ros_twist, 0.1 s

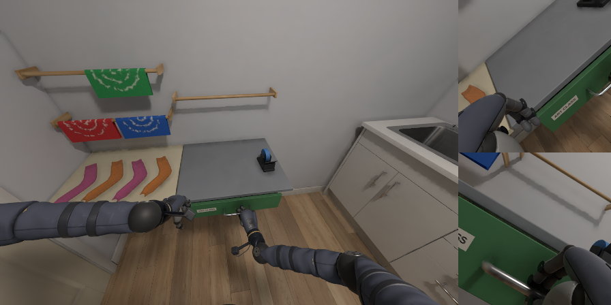R 555 -53 707, 67 27 -69, 69 10 71, 0, tips 14 43 123, 22 53 124, 5 50 122, -10 43 56, -22 41 51. L 430 169 907, -1 -8 -100, -100 5 1, 56, tips 15 -11 125, 23 -82 126, 6 -82 125, -10 -40 66, -21 -39 59. Base. Head 0 39. Camera 136 0 1456, 78 0 -63, 0 -100 0

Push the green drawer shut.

right_twist: {linear: {x: 0.028, y: 0.004, z: -0.010}, angular: {x: 0.00, y: 0.00, z: 0.00}}
right_gripper: {position: 0.000}
right_thumb: {thumb_x: 0.000, thumb_y: 0.000, thumb_z: 0.000}
right_index: {index_x: 0.000, index_y: 0.000, index_z: 0.000}
right_middle: {middle_x: 0.000, middle_y: 0.000, middle_z: 0.000}
right_ring: {ring_x: 0.000, ring_y: 0.000, ring_z: 0.000}
right_little: {little_x: 0.000, little_y: 0.000, little_z: 0.000}
left_twist: {linear: {x: 0.000, y: 0.000, z: 0.000}, angular: {x: 0.00, y: 0.00, z: 0.00}}
left_gripper: {position: 0.056}
left_thumb: {thumb_x: 0.000, thumb_y: 0.000, thumb_z: 0.000}
left_index: {index_x: 0.000, index_y: 0.000, index_z: 0.000}
left_middle: {middle_x: 0.000, middle_y: 0.000, middle_z: 0.000}
left_ring: {ring_x: 0.000, ring_y: 0.000, ring_z: 0.000}
left_little: {little_x: 0.000, little_y: 0.000, little_z: 0.000}
cmd_vel: {linear: {x: 0.000, y: 0.000}, angular: {z: 0.00}}
head: {pan: 0.00, tilt: 0.00}
